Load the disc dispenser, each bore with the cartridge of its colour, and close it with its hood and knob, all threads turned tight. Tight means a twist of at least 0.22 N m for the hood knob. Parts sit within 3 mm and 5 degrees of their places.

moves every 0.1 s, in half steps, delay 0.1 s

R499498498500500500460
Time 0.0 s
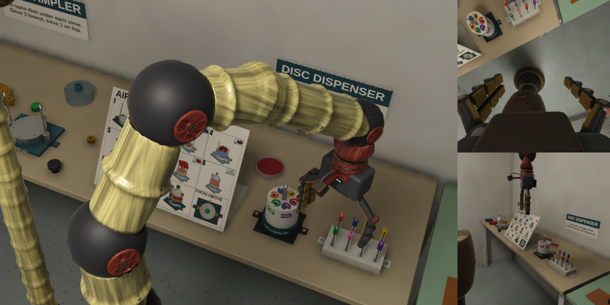C543 R566739448499600500570500428132e487622399

R504502507500494500460
R513510523500482500460
R526522544500468500500
R538534564500454500500
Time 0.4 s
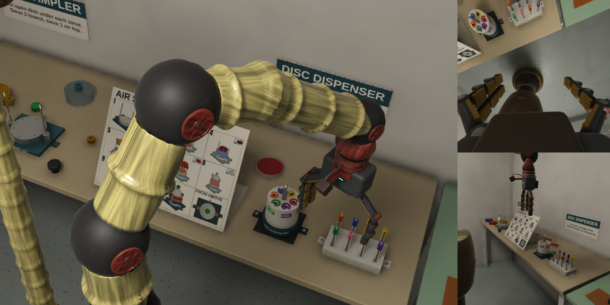C543 R568741451499600499576500435132e490623400

R546542582502442499460
R553546593502434499460
R554548597501432498460
R555548598501430498460
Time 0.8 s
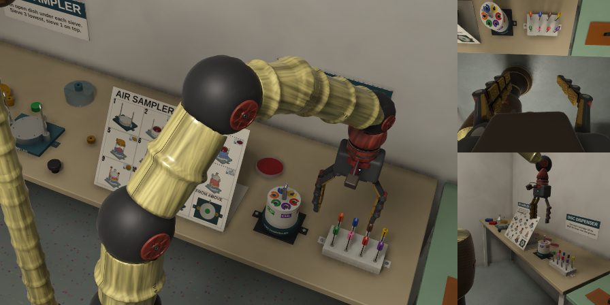C543 R579750469498600499596501472102e504629413

R555548598504430499460
R556548598504430499460
R555550594503432497460
R552554591503434497460
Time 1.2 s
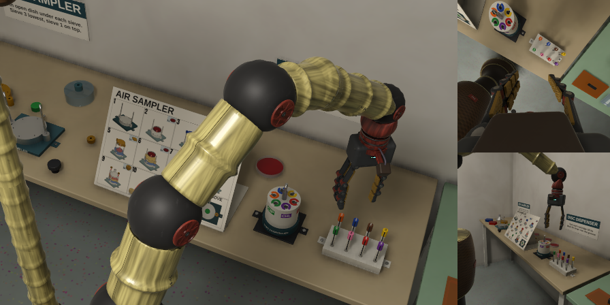C543 R591762490498600499597502523065e518642429

R541562573504446499464
R529572550504464499500
R516570525503480497500
R507558508503490497500
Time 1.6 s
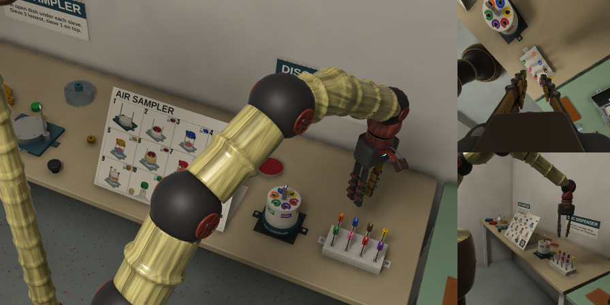C543 R599778504498600499584502555025e530659443

R502538501
R501522498
R499510498
hold
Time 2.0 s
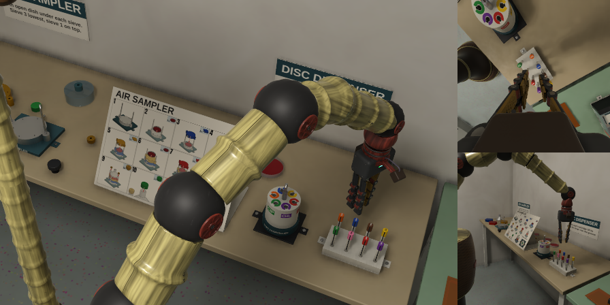C543 R599785505499600500583501556025e532662444

R499496498500500500500
hold
hold
R502512499
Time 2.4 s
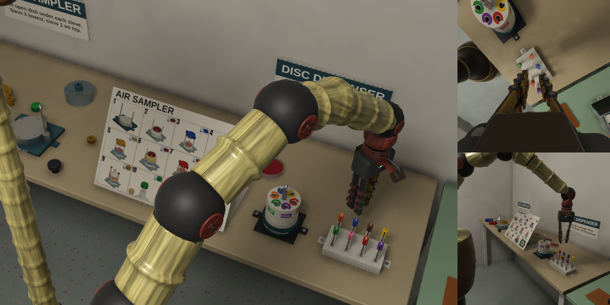C543 R599785505499600500583501556025e532662444

R507534504
R511556509
R514564512
R511560509
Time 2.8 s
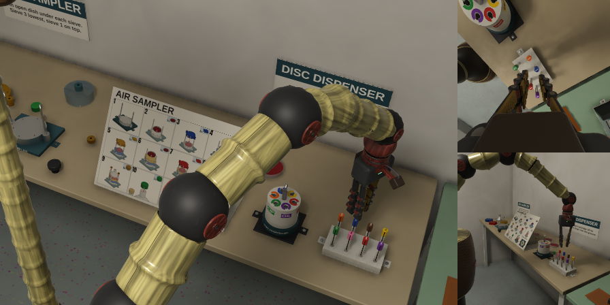C543 R601793507499600499583501556025e534667447

R504550501500500500484
R499532496
R497516497
R499504498
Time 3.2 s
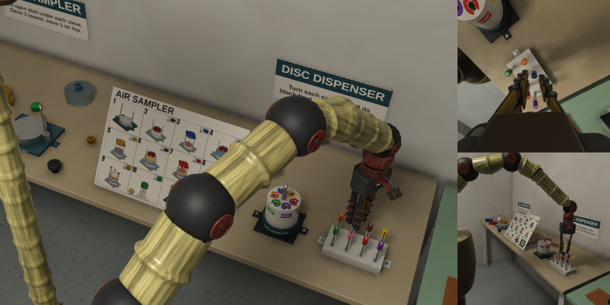C543 R602803508499600499583502556024e538674450

hold
hold
hold
hold
R499476498502500499490
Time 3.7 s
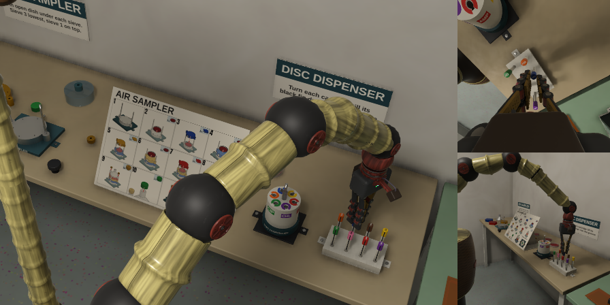C543 R602804508499600499583501556013e538675450

R499452498501504498500
R499430498499518498500
R497424497500536500500
R499408498501556502500
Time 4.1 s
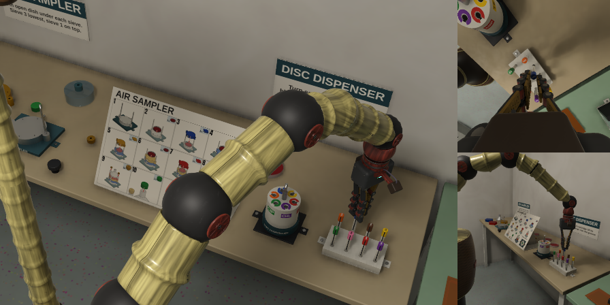C543 R602794508500600500587500549013e535670448

R499394498501570502500
R494384500501580502500
R483386505501588502500
R456412520501596502500
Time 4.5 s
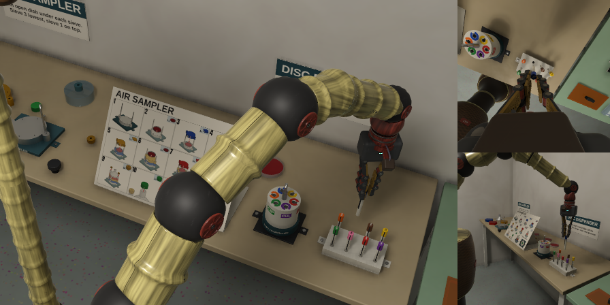C543 R602773508500600500600500499013e531660444

R427444534501602502500
R406470547501606502500
R397482552501606502500
R392488551501606502500
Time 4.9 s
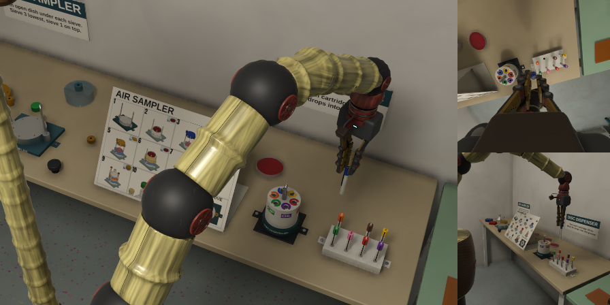C543 R586762516500600501573500431013e521652444

R394488551502606501500
R398486549502604501500
R403488546503598503500
R418496539503586503500
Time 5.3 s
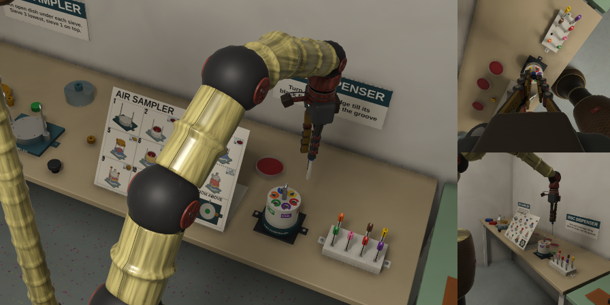C543 R564760528501600500506500400013e510648447

R436510532502570501500
R463536517501548502500
R485556505501530502500
R497560497501516502500
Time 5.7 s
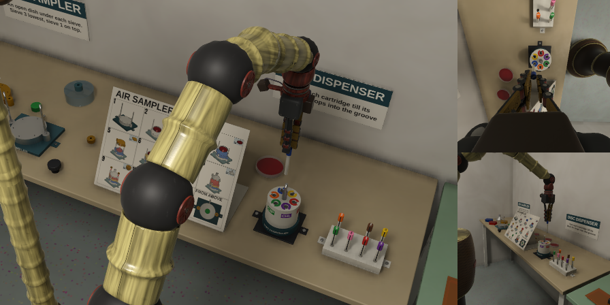C543 R553765534501600500463500407012e504649451

R499548496502510499500
R499530496502506499500
R499514496
R499504496
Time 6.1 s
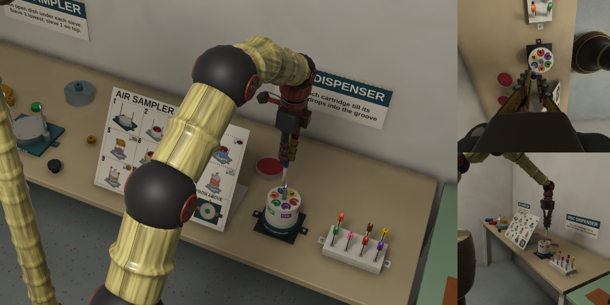C543 R552775534500600501456501410012e506653454

hold
hold
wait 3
R501494496
R500492494
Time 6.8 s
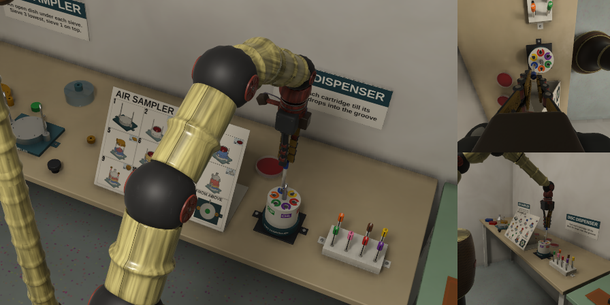C543 R552775534500600501456501410012e506653454

hold
hold
hold
R501506496
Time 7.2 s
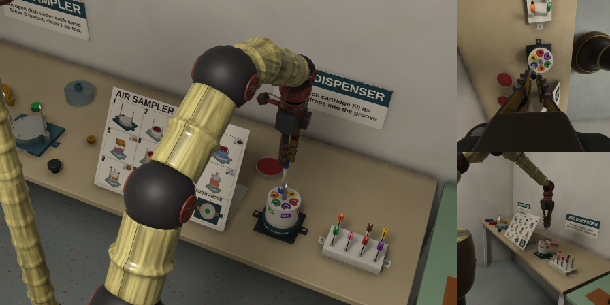C543 R552775534500600501456501410012e506653454

R500514494
R500514494
R499508498
R499510498
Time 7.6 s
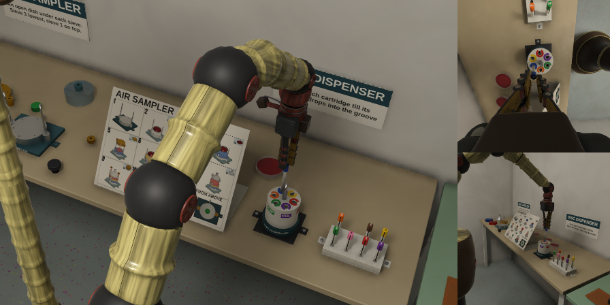C543 R553778533500600500456501410012e507654454

R499518496
R501536496
R501554498
R501566498
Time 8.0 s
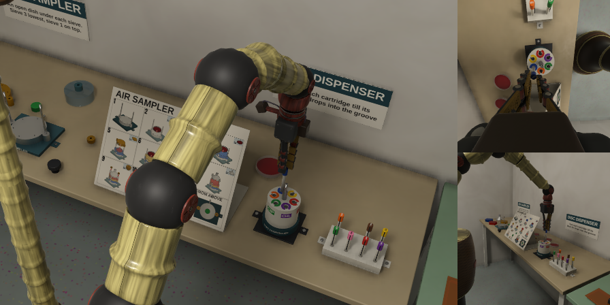C543 R553782533500600501456501410013e507656456

R499564498
R499548496500500500500
R499528496
R499510496
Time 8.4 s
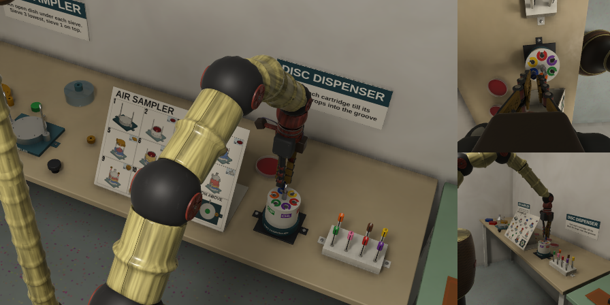C543 R553796533500600500456500410013e510662460

hold
hold
R501498496500500500510
R501498496500500500506
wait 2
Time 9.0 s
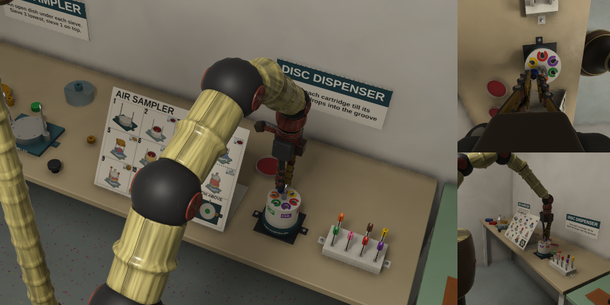C543 R553798533500600500456500410013e510663461

hold
hold
hold
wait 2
R499470498
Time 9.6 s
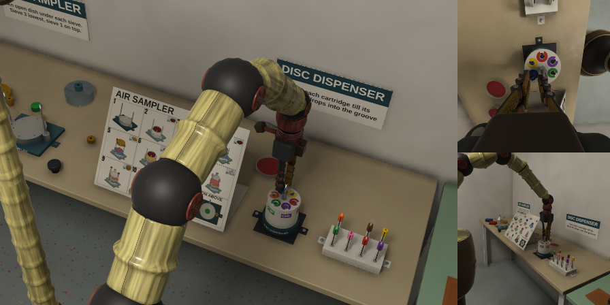C543 R553798533500600500456500410019e510664461

R499440498
R503412497500494500500
R505410490500484500506
R525436484500456500500
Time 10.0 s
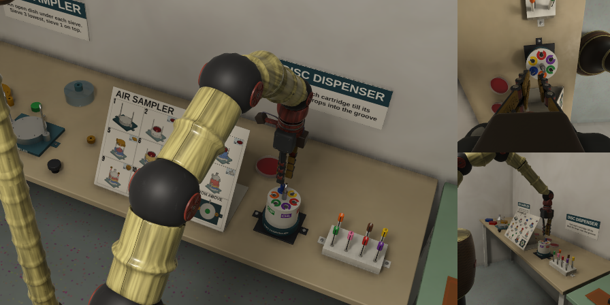C543 R553788533500600500458500409019e508658457

R543474475498424501500
R558500470498402501500
R561506467498394501500
R559506466499392498500
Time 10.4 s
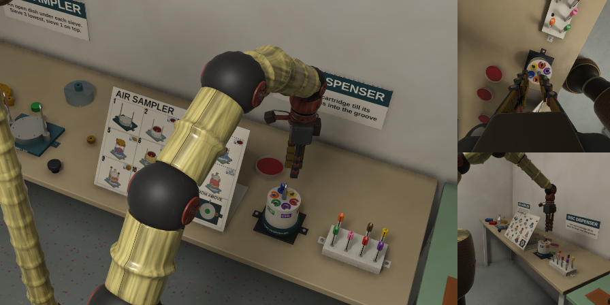C543 R560780529500600500504500400025e511656454

R557504466499390498500
R557504466499390498500
R559506466499390498500
R559506466499390498500
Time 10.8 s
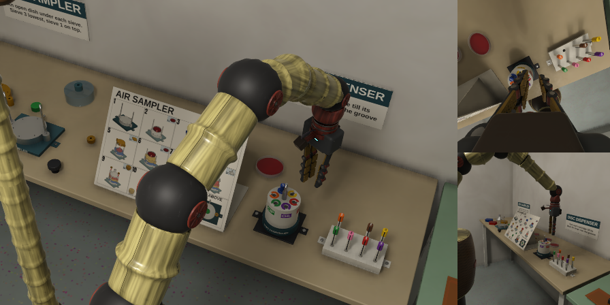C543 R573782523499600500574501433025e518658451

R559506466499392498500
R559506466499392498500
R555508467499394498500
R548524471498410499500
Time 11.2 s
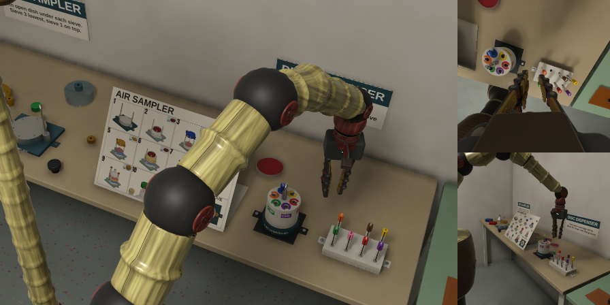C543 R585784516499600500600501505025e524660449

R537540478499430498500
R521550485500458500500
R508548493500480500500
R501532496
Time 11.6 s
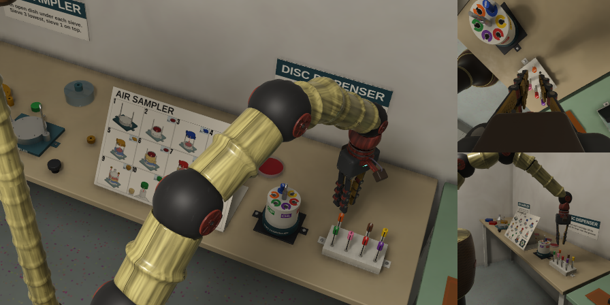C543 R593792512499600500584501554025e530666449

R499516496
R499502498
R499500496
hold
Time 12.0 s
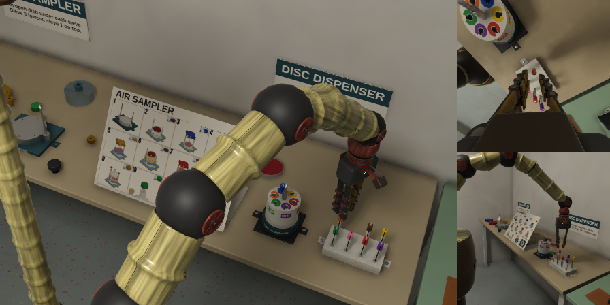C543 R593797512499600499583501556025e531669450

hold
R499516498
R499534498500500500484
R499534498
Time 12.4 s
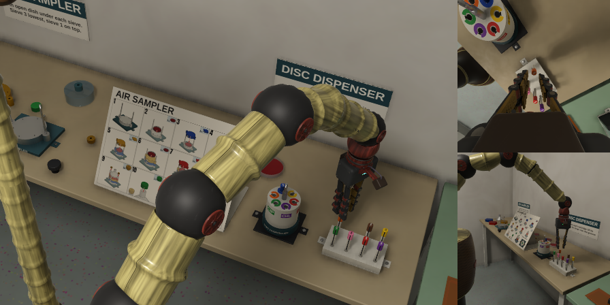C543 R593799512499600499583501556025e532669450

R501516498
hold
hold
hold
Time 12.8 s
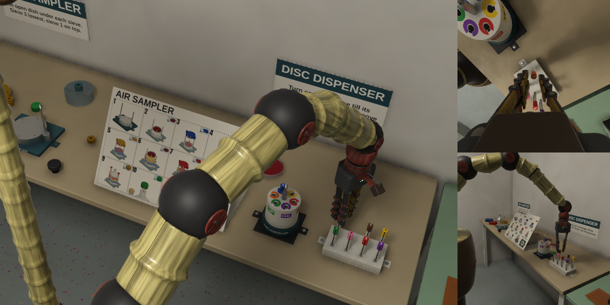C543 R593804512499600499583501556022e533672452

hold
hold
hold
hold
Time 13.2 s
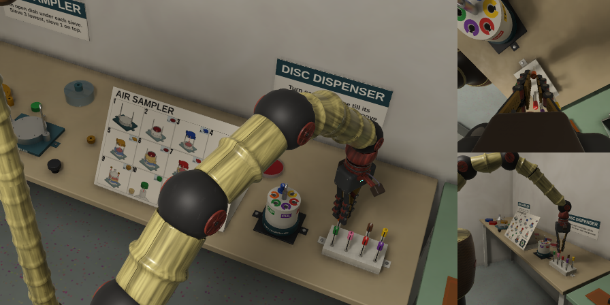C543 R593804511499600499583501556013e533672452

R499476498502500499490
R499450498502502499500
R499426498500514500500
R499414496500526500500
